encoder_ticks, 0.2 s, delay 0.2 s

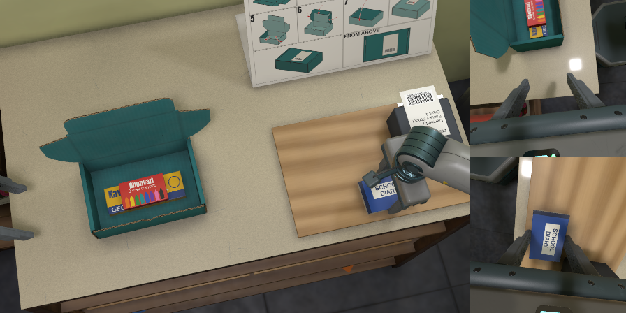R joints 109 64 -119 112 -88 76 -45, 531 -404 29, 0 0 -100, 100 2 0, 71. L joints 107 56 -107 93 -65 75 -56, 626 323 129, 1 -34 -94, -100 -2 0, 83. Torso joints 585. Base. Camera 255 -6 1324, 31 -7 -95, -22 -97 0
3284,2781,691,3328,1052,2908,1531,71,3263,2688,835,3106,1312,2904,1405,83,585,0,0,2048

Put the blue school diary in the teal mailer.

3350,2725,735,3312,1134,2981,1559,59,3262,2687,835,3104,1312,2904,1404,83,585,0,0,2048
